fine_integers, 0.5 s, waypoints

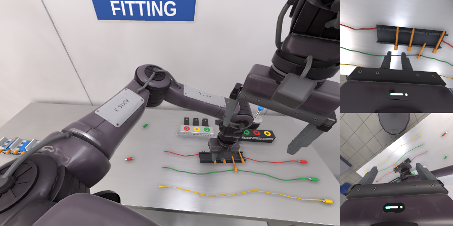R 374 6 444, 0 0 -100, 0 100 0, 110. L 524 60 70, -1 0 -100, 57 -82 -1, 27. Base. Camera 125 45 670, 60 41 -69, 57 -82 0
37437,648,44363,34,-31395,30,11000,52372,5985,7038,-29901,-9439,164,2730,0,0,0

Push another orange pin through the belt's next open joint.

37418,842,44371,-2,-31382,-143,11000,52424,6123,5888,-29944,-9440,98,2730,-18,26,1
